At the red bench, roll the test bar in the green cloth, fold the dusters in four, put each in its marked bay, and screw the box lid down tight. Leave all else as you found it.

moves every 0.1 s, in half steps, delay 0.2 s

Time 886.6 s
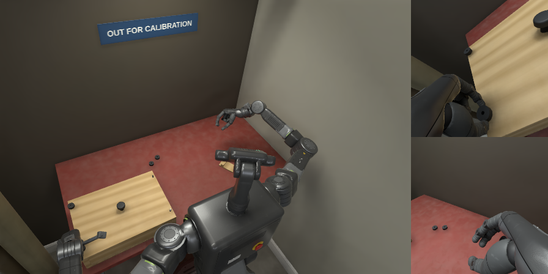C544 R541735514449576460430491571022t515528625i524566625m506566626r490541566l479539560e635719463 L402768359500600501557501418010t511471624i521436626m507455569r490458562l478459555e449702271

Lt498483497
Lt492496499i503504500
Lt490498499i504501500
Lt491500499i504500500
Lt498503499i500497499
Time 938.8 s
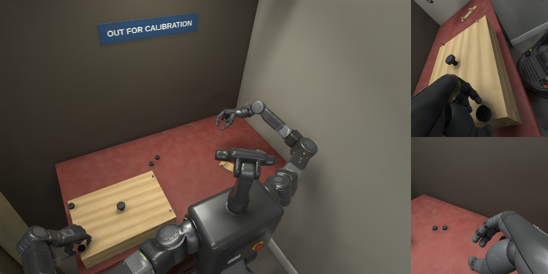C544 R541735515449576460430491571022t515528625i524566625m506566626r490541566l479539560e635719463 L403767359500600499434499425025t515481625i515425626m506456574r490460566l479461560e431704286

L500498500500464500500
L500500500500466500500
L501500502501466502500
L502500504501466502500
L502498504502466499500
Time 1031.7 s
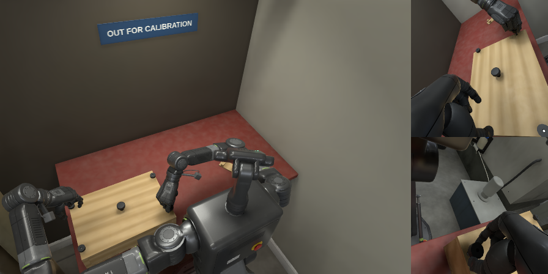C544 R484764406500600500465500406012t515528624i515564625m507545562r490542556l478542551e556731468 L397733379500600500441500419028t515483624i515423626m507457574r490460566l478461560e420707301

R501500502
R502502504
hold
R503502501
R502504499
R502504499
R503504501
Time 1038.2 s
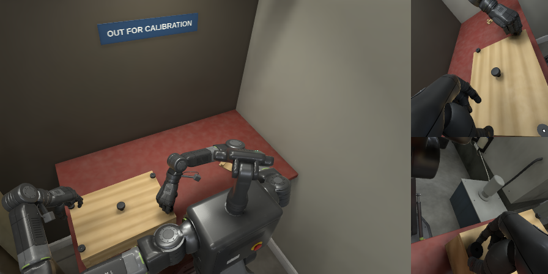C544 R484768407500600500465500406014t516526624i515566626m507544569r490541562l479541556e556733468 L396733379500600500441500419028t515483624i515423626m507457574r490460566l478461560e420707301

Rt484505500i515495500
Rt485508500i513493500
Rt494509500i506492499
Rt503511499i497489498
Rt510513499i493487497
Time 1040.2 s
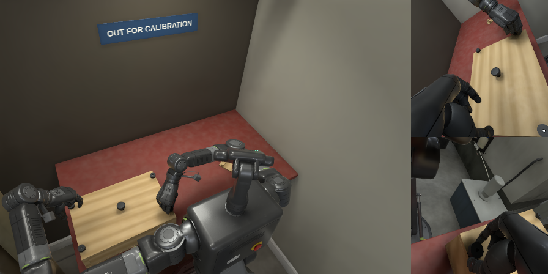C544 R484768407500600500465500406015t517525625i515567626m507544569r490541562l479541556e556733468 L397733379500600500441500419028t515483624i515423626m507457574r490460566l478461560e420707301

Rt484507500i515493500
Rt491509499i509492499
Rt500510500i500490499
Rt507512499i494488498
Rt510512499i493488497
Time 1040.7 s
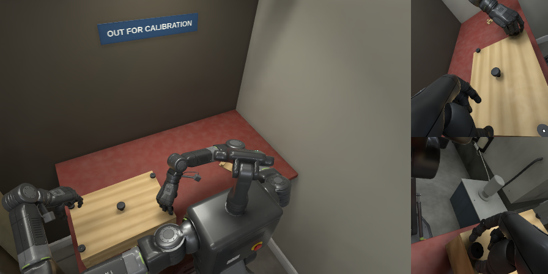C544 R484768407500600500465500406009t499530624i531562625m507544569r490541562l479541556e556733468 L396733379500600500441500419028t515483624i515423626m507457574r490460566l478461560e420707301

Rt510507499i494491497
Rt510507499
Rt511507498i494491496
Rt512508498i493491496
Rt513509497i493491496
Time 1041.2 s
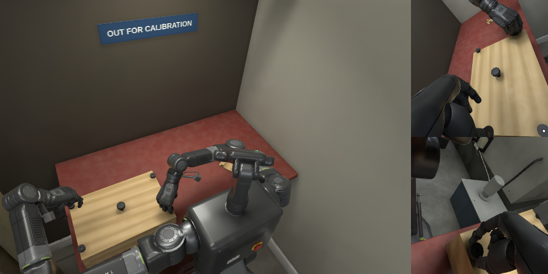C544 R484768407500600500465500406003t502533624i528559626m507544569r490541562l479541556e556733468 L397733379500600500441500419028t515483624i515423626m507457574r490460566l478461560e420707301

Rt513510497i493490496
Rt512512496i494489496
Rt511513496
Rt509514496
Rt504499500i498502500
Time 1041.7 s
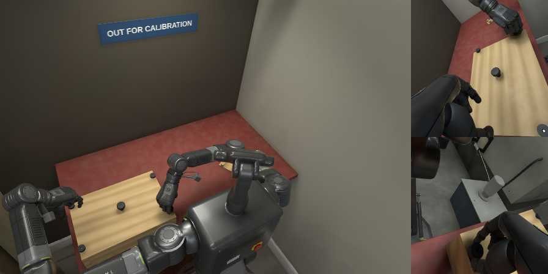C544 R484768407500600500465500406011t511528625i518563626m507544569r490541562l479541556e556733468 L397733379500600500441500419028t515483624i515423626m507457574r490460566l478461560e420707301

Rt503497500i499504500
Rt501496499i499504499
Rt495498499i505502499
Rt487502500i511499500
Rt483506500i515494500
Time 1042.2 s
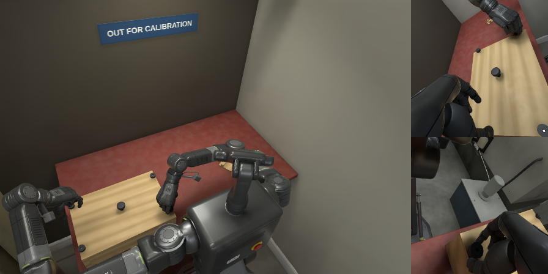C544 R484768407500600500465500406016t517524624i515567626m507544569r490541562l479541556e556733468 L397733379500600500441500419028t515483624i515423626m507457574r490460566l478461560e420707301

Rt488509500i512492500
Rt496509499i504491499
Rt505511499i496489498
Rt509512499i493488497
Rt511508500i494490497
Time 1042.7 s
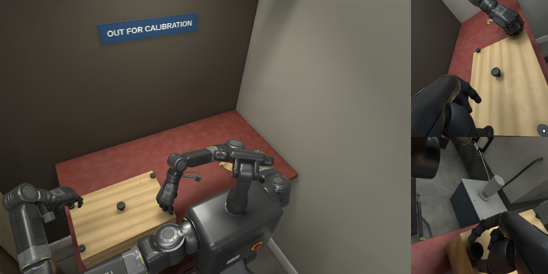C544 R484768407500600500465500406006t499532624i531560625m507544569r490541562l479541556e556733468 L396733379500600500441500419028t515483624i515423626m507457574r490460566l478461560e420707301

Ri494491497
Rt512508499
Rt512508498i493491496
Rt513509497i493490495
Rt513510497i493490496
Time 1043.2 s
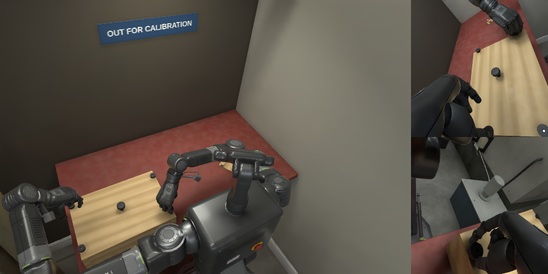C544 R484767407500600500465500406005t502532624i528560626m507544569r490541562l479541556e556733468 L397733379500600500441500419028t515483624i515423626m507457574r490460566l478461560e420707301

Rt512511496i494489496
Rt511513496i495488496
hold
Rt503500500i497500500
Rt502497500i499503500
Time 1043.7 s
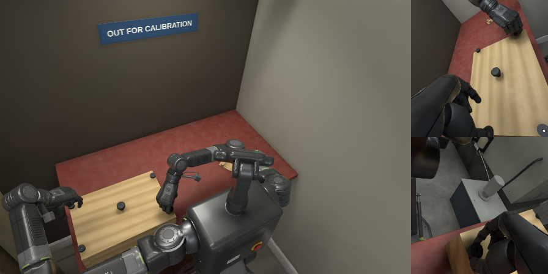C544 R484768407500600500465500406011t513528624i518564626m507544569r490541562l479541556e556733468 L396733379500600500441500419028t515483624i515423626m507457574r490460566l478461560e420707301

Rt501495500i499504500
Rt497497499i502503499
Rt490500500i509500500
Rt484505500i514496500
Rt485508500i514493500
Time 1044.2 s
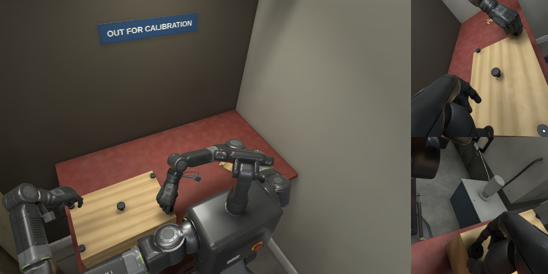C544 R484768407500600500465500406017t516524624i515568625m507544569r490541562l479541556e556733468 L397733379500600500441500419028t515483624i515423626m507457574r490460566l478461560e420707301

Rt492509499i507492499
Rt502510499i499490498
Rt509512499i494488497
Rt510511499i494488497
Rt510507500i494491498
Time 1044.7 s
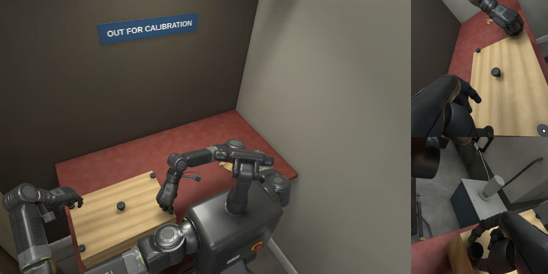C544 R484768407500600500465500406003t500534624i530559625m507544569r490541562l479541556e556733468 L397733379500600500441500419028t515483624i515423626m507457574r490460566l478461560e420707301

Rt511506499i494492497
Rt512507498i494492496
Rt512508498i494491496
Rt512509497i493491496
Rt512510497i493490496
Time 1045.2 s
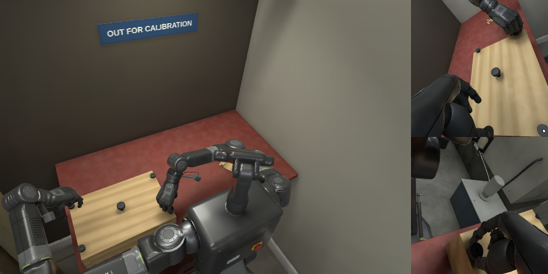C544 R484767407500600500465500406005t504532624i527560626m507544569r490541562l479541556e556733468 L397733379500600500441500419028t515483624i515423626m507457574r490460566l478461560e420707301

Rt512511496i494489496
Rt511513496
hold
Rt503498500i498503500
Rt502495500i499505500
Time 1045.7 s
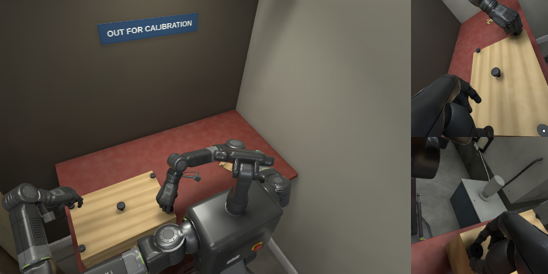C544 R484768407500600500465500406011t514528624i516563626m507544569r490541562l479541556e556733468 L396733379500600500441500419028t515483624i515423626m507457574r490460566l478461560e420707301

Rt500496500i500505500
Rt493498500i506502500
Rt486503500i513498500
Rt483507500i515493500
Rt489508500i510492500
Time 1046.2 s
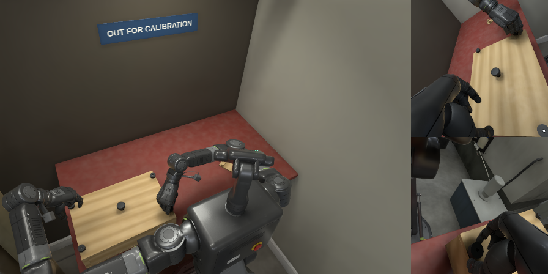C544 R484768407500600500465500406018t515524624i517569626m507544569r490541562l479541556e556733468 L397733379500600500441500419028t515483624i515423626m507457574r490460566l478461560e420707301

Rt498510499i502491499
Rt507512499i495489498
Rt510512498i493487496
Rt511507499i494491497
hold
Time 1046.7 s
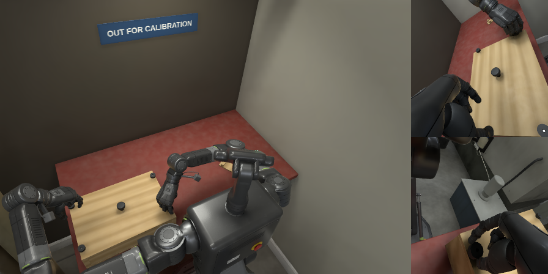C544 R484768407500600500465500406002t501534624i530559625m507544569r490541562l479541556e556733468 L397733379500600500441500419028t515483624i515423626m507457574r490460566l478461560e420707301

Rt511507498i494491496
Rt511508498i493491496
Rt513509498i493491496
Rt513510497i493490496
Rt512511497i494489496
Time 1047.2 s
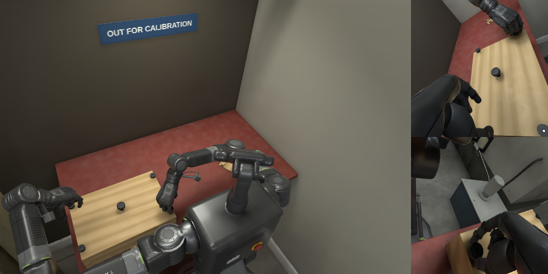C544 R484768407500600500465500406006t504532624i526560626m507544569r490541562l479541556e556733468 L396733379500600500441500419028t515483624i515423626m507457574r490460566l478461560e420707301

Rt512513496
hold
Rt504500499i498501499
Rt503497500i498504500
Rt502496500i499504500
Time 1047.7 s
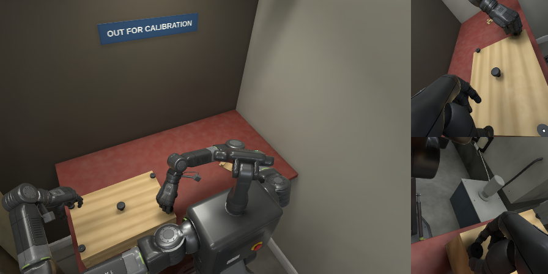C544 R484768407500600500465500406012t514527625i516564626m507544569r490541562l479541556e556733468 L396733379500600500441500419028t515483624i515423626m507457574r490460566l478461560e420707301

Rt497498500i504502500
Rt489501500i511499500
Rt484505500i515495500
Rt485508500i513493500
Rt494509499i505492499
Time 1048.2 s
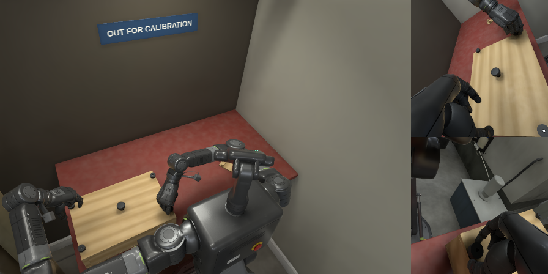C544 R484768407500600500465500406017t512524625i520568626m507544569r490541562l479541556e556733468 L397733379500600500441500419028t515483624i515423626m507457574r490460566l478461560e420707301

Rt503511499i497490498
Rt510513498i493487496
Rt511508499i493490497
Rt511507499
Rt511507499
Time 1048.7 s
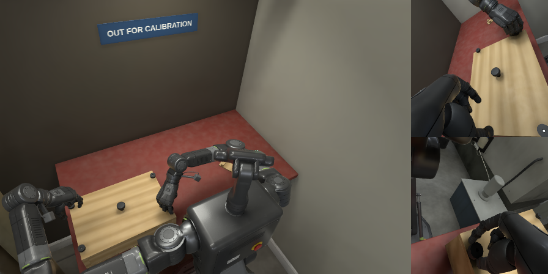C544 R484768407500600500465500406002t500534624i530559625m507544569r490541562l479541556e556733468 L397733379500600500441500419028t515483624i515423626m507457574r490460566l478461560e420707301

Rt512508498i494490496
Rt512509498i493490496
Rt513509497i492490496
Rt513510497i493489496
Rt512512496i495488496
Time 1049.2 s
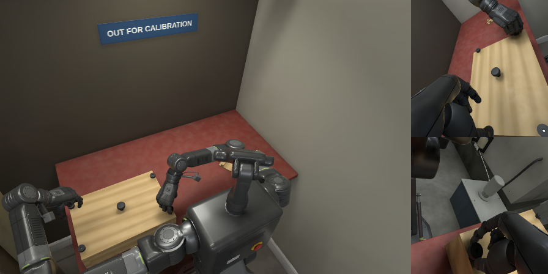C544 R484768406500600500465500406007t504531624i525562626m507544569r490541562l479541556e556733468 L396733379500600500441500419028t515483624i515423626m507457574r490460566l478461560e420707301

Rt510513496
Rt504500500i498500500
Rt502497500i499503500
Rt501496500i499504500
Rt498497499i501503499
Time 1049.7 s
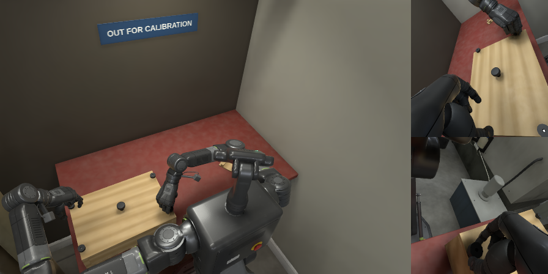C544 R484768407500600500465500406012t516528624i515565626m507544569r490541562l479541556e556733468 L396733379500600500441500419028t515483624i515423626m507457574r490460566l478461560e420707301

Rt492499500i508501500
Rt486503500i514497500
Rt485507500i515493500
Rt490509499i508492499
Rt499510500i500490499
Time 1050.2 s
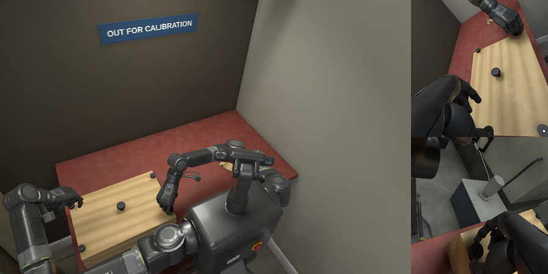C544 R484768407500600500465500406017t508524624i523568626m507544569r490541562l479541556e556733468 L397733379500600500441500419028t515483624i515423626m507457574r490460566l478461560e420707301

Rt507512499i494488497
Rt510512499i493488497
Rt511507499i495491497
Ri495492497
Rt511506498i494492496
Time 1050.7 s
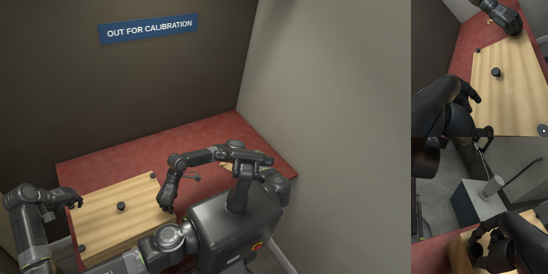C544 R484768407500600500465500406001t501535624i529558625m507544569r490541562l479541556e556733468 L397733379500600500441500419028t515483624i515423626m507457574r490460566l478461560e420707301

R503500501t512507498i493491496
Rt512508497i493491496
Rt512510497i493490496
Rt512511497i494489496
Rt510513496
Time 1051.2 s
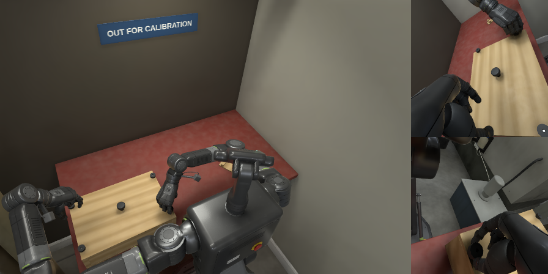C544 R484768407500600500465500406008t507530624i523562626m507544569r490541562l479541556e556733468 L396733379500600500441500419028t515483624i515423626m507457574r490460566l478461560e420707301

Rt508513496
Rt503499500i498502500
Rt503496500i499505500
Rt501496500
Rt495497500i505502500
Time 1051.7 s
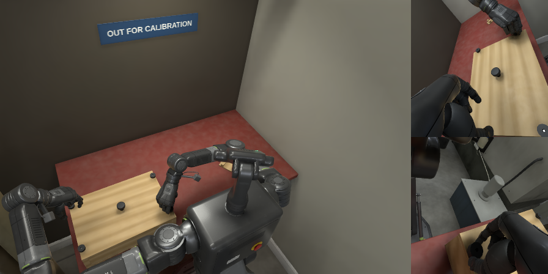C544 R484768407500600500465500406012t515528624i515564626m507544569r490541562l479541556e556733468 L396733379500600500441500419028t515483624i515423626m507457574r490460566l478461560e420707301

Rt487501500i511498500
Rt483506500i515494500
Rt487509500i511492500
Rt496509499i504492499
Rt505511499i496489498
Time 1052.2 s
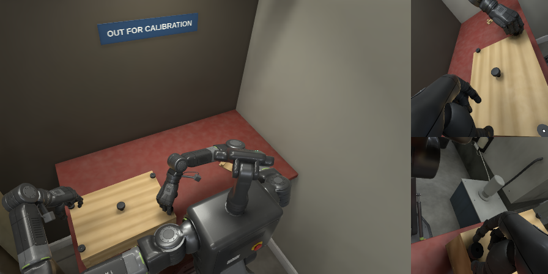C544 R484768407500600500465500406014t505526625i526566626m507544569r490541562l479541556e556733468 L397733379500600500441500419028t515483624i515423626m507457574r490460566l478461560e420707301

Rt510512498i493488496
Rt511507500i494490497
Ri495491497
Rt511507499i495491497
Rt512507498i494491496
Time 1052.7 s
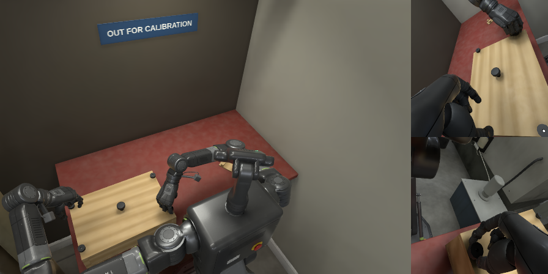C544 R484768407500600500465500406002t502534624i528559626m507544569r490541562l479541556e556733468 L397733379500600500441500419028t515483624i515423626m507457574r490460566l478461560e420707301

Rt513508497i493491496
Rt513509497i493490496
Rt512510497i493489496
Rt511512496i494488496
Rt510513496
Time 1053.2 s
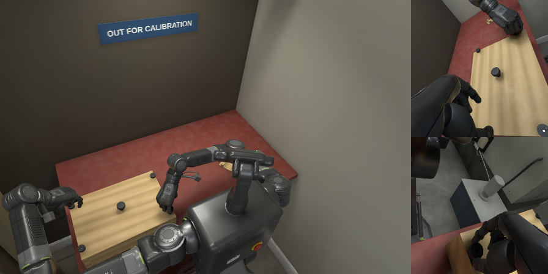C544 R484768407500600500465500406009t507530624i523562626m507544569r490541562l479541556e556733468 L396733379500600500441500419028t515483624i515423626m507457574r490460566l478461560e420707301

Rt505500500i498501500
Rt503497500i499504500
Rt502496500i500504500
Rt498497499i503503499
Rt490500499i509500499
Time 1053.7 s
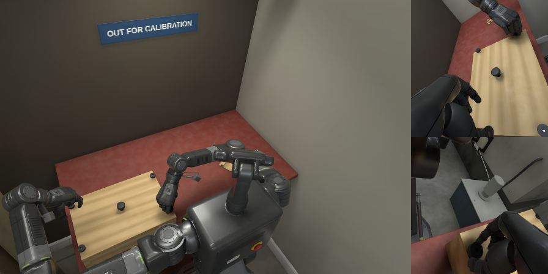C544 R484768407500600500465500406014t515526625i515566626m507544569r490541562l479541556e556733468 L396733379500600500441500419028t515483624i515423626m507457574r490460566l478461560e420707301

Rt484505500i514496500
Rt485508500i514493500
Rt492509500i507492500
Rt502511499i499490498
Rt509512499i494487497
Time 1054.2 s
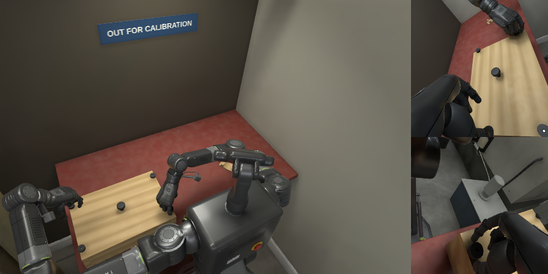C544 R484768407500600500465500406012t501527624i529565626m507544569r490541562l479541556e556733468 L397733379500600500441500419028t515483624i515423626m507457574r490460566l478461560e420707301

Rt510512498i493487496
Rt511507500i494490497
Rt511507499i493491496
Rt512507498i493491496
Rt513508498i493491496
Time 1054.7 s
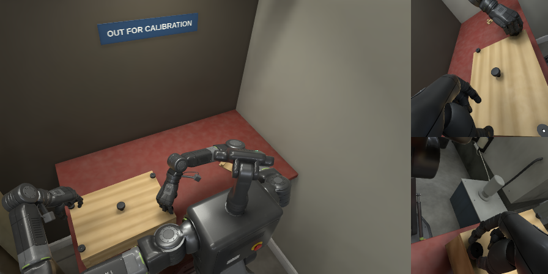C544 R484768407500600500465500406003t501534624i530559626m507544569r490541562l479541556e556733468 L396733379500600500441500419028t515483624i515423626m507457574r490460566l478461560e420707301

Rt513509497i493490496
Rt513510497i493489496
Rt512511496i494488496
Rt510513496i496487496
hold
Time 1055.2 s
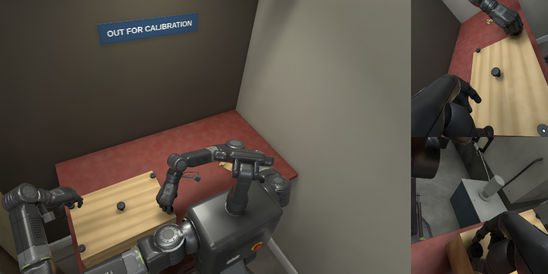C544 R484768407500600500465500406010t509529624i521564626m507544569r490541562l479541556e556733468 L396733379500600500441500419028t515483624i515423626m507457574r490460566l478461560e420707301

Rt502498500i498502500
Rt501495500i499505500
Rt499495500i501504500
Rt493498500i506502500
Rt486503500i512497500
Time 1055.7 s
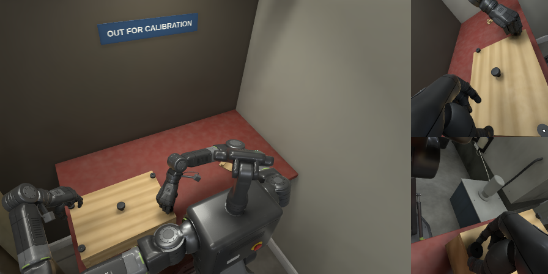C544 R484768407500600500465500406014t516526624i515567626m507544569r490541562l479541556e556733468 L396733379500600500441500419028t515483624i515423626m507457574r490460566l478461560e420707301

Rt484507500i515493500
Rt489508499i511492499
Rt498510500i502491499
Rt506512499i495489497
Rt510512499i493487497
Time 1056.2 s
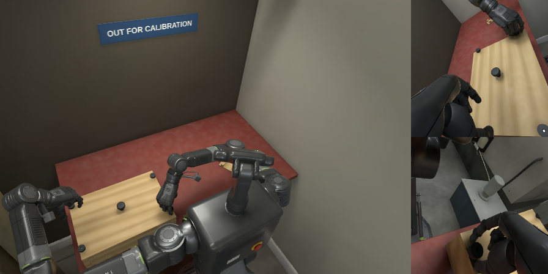C544 R484768407500600500465500406009t500529624i531563626m507544569r490541562l479541556e556733468 L396733379500600500441500419028t515483624i515423626m507457574r490460566l478461560e420707301

Rt510507499i494491497
Rt511506499
Ri494492496
Rt512507498i494491496
Rt512508497i493491496
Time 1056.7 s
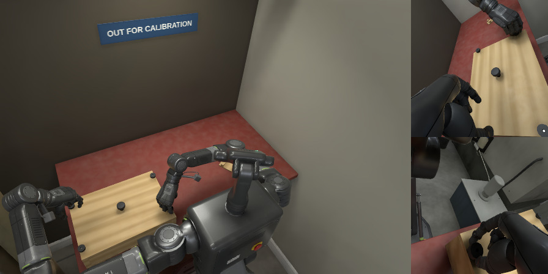C544 R484768407500600500465500406003t503534624i528559626m507544569r490541562l479541556e556733468 L397733379500600500441500419028t515483624i515423626m507457574r490460566l478461560e420707301

Rt512509497i493490496
Rt512511497i494489496
Rt511512496i496488496
hold
Rt504499500i498501500
